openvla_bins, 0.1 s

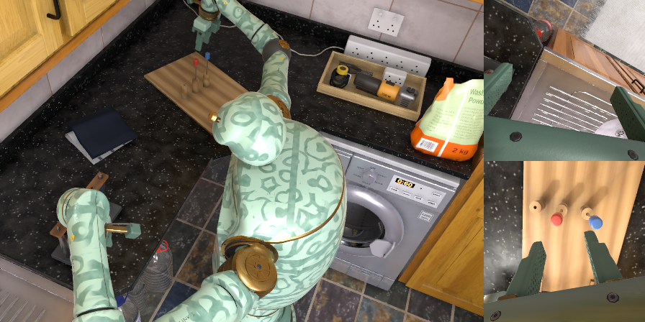R -140 -419 1722, -22 60 77, 45 -64 62, 44. L -311 227 1050, -9 66 75, -13 74 -67, 110. Base. Camera 1256, 9 -66 -75

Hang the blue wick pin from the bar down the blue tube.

131 127 139 128 125 125 103 128 128 128 128 128 128 255 128 128 128
